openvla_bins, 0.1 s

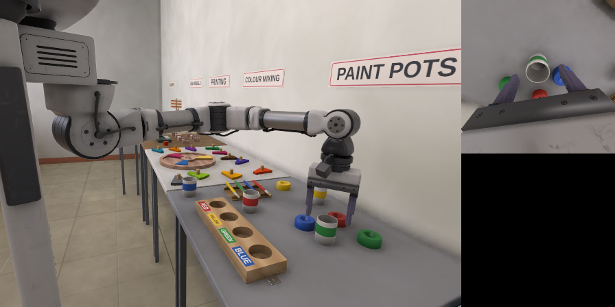R 239 150 616, -5 97 23, -90 -14 41, 80. Base. Camera 1130, 5 -97 -23

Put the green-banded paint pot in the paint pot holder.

128 133 129 128 128 128 186 128 128 128
